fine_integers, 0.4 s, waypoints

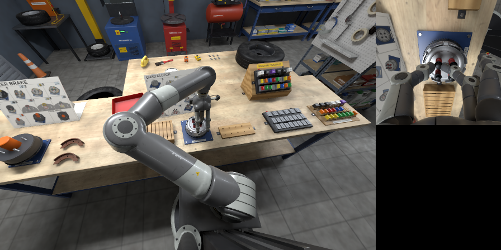R 509 62 128, 0 0 -100, -99 -11 0, 13, tips 0 -20 175, 30 97 176, 0 16 178, -30 98 175. Camera 13 154 745, 58 -2 -82, -4 -100 0
50924,6153,12832,-23374,20987,-33,1277,0,-1970,17480,3034,9694,17585,0,1636,17763,-3034,9804,17547

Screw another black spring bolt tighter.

50913,6166,14009,-23476,20884,-26,1384,0,-1848,17480,3034,9731,17571,0,1831,17760,-3034,9724,17548
